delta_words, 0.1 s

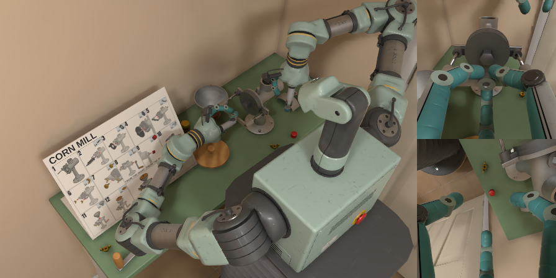R 252 988 935, 0 100 0, 21 1 98, 68, tips 0 -42 146, 37 21 146, -36 21 147. L 79 1060 933, 72 7 69, 62 -51 -60, 15, tips 0 11 145, 10 -6 144, -21 -12 147. Base. Camera 1227, 0 79 62, 100 0 0

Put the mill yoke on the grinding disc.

R right 0 close 1t500500500i500500500m500500499 L away 1 tipleft 1 close 15t498496498i488498495m527513486 B500500500
